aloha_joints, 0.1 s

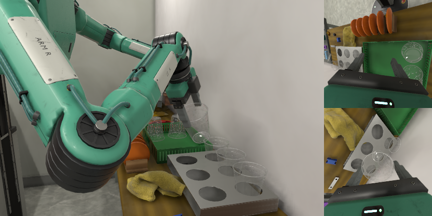R joints 36 34 -50 124 41 -88 98, 515 -96 261, 37 29 -88, 48 76 45, 88. L joints 55 69 -77 107 105 -67 21, 459 311 206, -18 -49 -85, 7 86 -51, 78. Torso joints 817. Base. Camera 347 -817 452, 11 97 -23, 99 -11 0
[0.968, 1.209, -1.351, 1.864, 1.828, -1.176, 0.359, 0.71, 0.621, 0.602, -0.864, 2.165, 0.713, -1.540, 1.704, 0.80, 0.817, 0.000, 0.000, 0.000]

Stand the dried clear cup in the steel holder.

[0.976, 1.233, -1.382, 1.912, 1.648, -1.164, 0.496, 0.71, 0.697, 0.615, -0.868, 2.076, 0.847, -1.635, 1.595, 0.78, 0.817, 0.000, 0.000, 0.000]
